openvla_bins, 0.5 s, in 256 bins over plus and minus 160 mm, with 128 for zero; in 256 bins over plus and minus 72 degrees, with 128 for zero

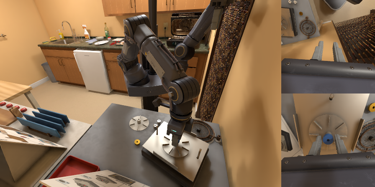R 138 175 493, 7 83 55, 51 -50 70, 34. L 318 -289 549, 6 83 56, 64 -47 61, 24. Base. Camera 539, -6 -83 -56

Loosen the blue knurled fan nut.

128 128 128 134 216 187 78 128 128 128 128 128 128 56 128 128 128
